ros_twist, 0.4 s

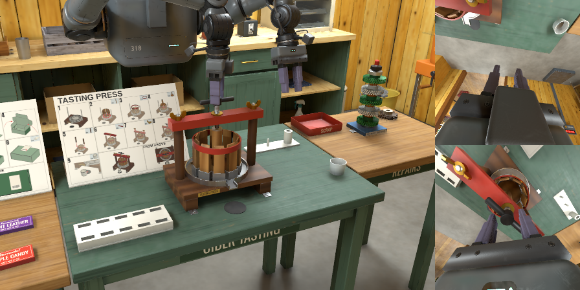R 424 101 1087, 0 -1 -100, -85 53 -1, 48. L 505 306 1119, 33 0 -94, -2 100 -1, 34. Base. Camera 1601 -339 1518, -85 32 -42, 35 94 1

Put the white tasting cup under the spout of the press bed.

right_twist: {linear: {x: 0.025, y: -0.119, z: 0.091}, angular: {x: -0.02, y: -0.11, z: 0.65}}
right_gripper: {position: 0.048}
left_twist: {linear: {x: -0.018, y: 0.156, z: -0.148}, angular: {x: -0.13, y: 0.23, z: 0.45}}
left_gripper: {position: 0.074}
cmd_vel: {linear: {x: 0.000, y: 0.000}, angular: {z: 0.000}}
